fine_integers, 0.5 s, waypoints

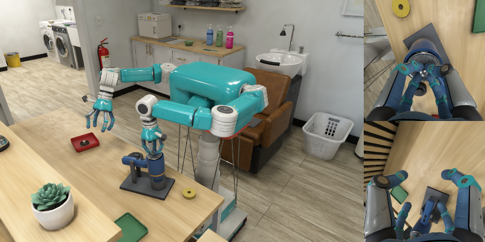R 576 -186 263, 45 7 -89, -88 21 -42, 77, tips 0 -45 123, 46 0 123, 0 46 123, -45 0 123. L 485 62 195, -1 6 -100, 80 60 3, 8, tips 0 10 123, 11 0 123, 0 -12 123, -10 0 123. Base. Camera 1053 734 819, -65 -59 -48, -67 75 -1
57619,-18588,26306,-17221,21025,-3236,7745,0,-4523,12331,4598,0,12340,0,4561,12324,-4538,0,12320,48540,6169,19471,-13800,-27775,-823,798,0,960,12282,1118,0,12272,0,-1178,12290,-1027,0,12285,0,0,0

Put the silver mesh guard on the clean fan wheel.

57617,-18591,26313,-17221,21025,-3235,7742,0,-4509,12256,4657,0,12357,0,4615,12279,-4604,0,12273,48449,6305,18131,-13807,-27771,-834,0,0,-328,11557,-740,0,11187,0,722,11172,843,0,11110,-1,0,2
